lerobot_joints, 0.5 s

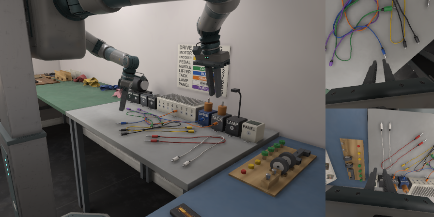R joints 102 80 -118 125 -109 66 -126, 492 -448 255, 24 -1 -97, 7 100 1, 22. L joints 64 26 -99 114 -111 91 47, 404 106 90, -16 16 -97, -70 -71 -1, 22. Torso joints 874. Base. Camera -279 -995 460, 64 71 -28, 74 -67 0
{"right_j1.pos": 102.4, "right_j2.pos": 79.5, "right_j3.pos": -118.5, "right_j4.pos": 125.4, "right_j5.pos": -109.4, "right_j6.pos": 66.4, "right_j7.pos": -125.7, "right_grip.pos": 17, "left_j1.pos": 64.0, "left_j2.pos": 25.8, "left_j3.pos": -99.4, "left_j4.pos": 114.0, "left_j5.pos": -110.8, "left_j6.pos": 90.7, "left_j7.pos": 47.2, "left_grip.pos": 17, "t1.pos": 873.8, "forward.pos": 0.0, "left.pos": 0.0, "turn_left.pos": 0.0}

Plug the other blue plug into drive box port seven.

{"right_j1.pos": 106.8, "right_j2.pos": 90.8, "right_j3.pos": -113.9, "right_j4.pos": 126.4, "right_j5.pos": -103.3, "right_j6.pos": 74.2, "right_j7.pos": -137.4, "right_grip.pos": 17, "left_j1.pos": 61.2, "left_j2.pos": 23.3, "left_j3.pos": -97.6, "left_j4.pos": 110.7, "left_j5.pos": -111.3, "left_j6.pos": 89.6, "left_j7.pos": 55.4, "left_grip.pos": 17, "t1.pos": 873.8, "forward.pos": 0.0, "left.pos": 0.0, "turn_left.pos": 0.0}
